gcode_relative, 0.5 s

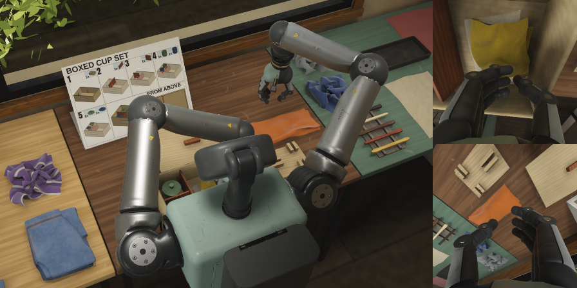R 522 -392 223, 0 0 -100, 59 81 0, 24, tips 0 -22 145, 23 20 147, 0 20 147, -23 20 147. L 327 -143 75, 0 5 -100, 1 -100 -5, 4, tips 0 24 145, 23 4 138, 0 2 139, -23 4 138. Base. Camera -525 382 1554, 55 -30 -78, -42 -91 5

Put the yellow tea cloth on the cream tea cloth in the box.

T1 G91 G1 X0.0 Y0.0 Z0.0 A0.0 B0.0 C0.0 S24.6
T2 G91 G1 X0.1 Y2.3 Z-2.7 A-0.2 B0.0 C0.0 S4.3
